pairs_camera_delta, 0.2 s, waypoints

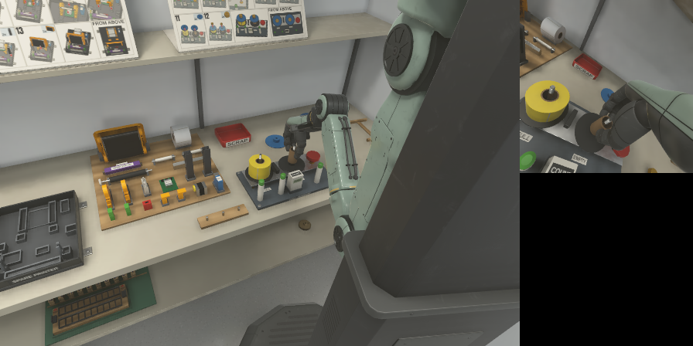R 115 -76 1072, -6 74 67, -34 -64 69, 25, tips 20 34 149, 30 77 150, 8 78 150, -13 52 67. Base. Camera 747, 6 -74 -67

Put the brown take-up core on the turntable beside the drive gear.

position x=-1 y=+7 z=+7 rotation rx=+0.0 ry=+0.6 rz=+0.5 grip=-16 thumb thumb_x=+0 thumb_y=+7 thumb_z=-1 index index_x=+0 index_y=-3 index_z=+0 middle middle_x=+1 middle_y=-3 middle_z=-1 ring ring_x=+0 ring_y=+0 ring_z=+1 | base forward=+0 left=+0 turn_left=+0.0
